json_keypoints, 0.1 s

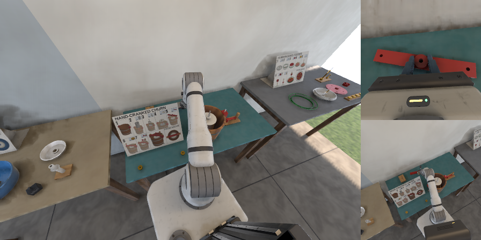R 756 -246 768, 70 -9 -71, -13 -99 0, 35. Base. Camera -7 117 1564, 57 -27 -77, -43 -90 0
{"arm": {"points": [671.7, -234.8, 853.2, 759.3, -218.5, 768.4, 752.2, -272.7, 768.3]}, "base": [0.0, 0.0, 0.000]}

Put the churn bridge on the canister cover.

{"arm": {"points": [670.6, -235.2, 866.9, 756.0, -236.2, 782.0, 753.4, -256.0, 781.9]}, "base": [-0.1, 0.0, 0.000]}
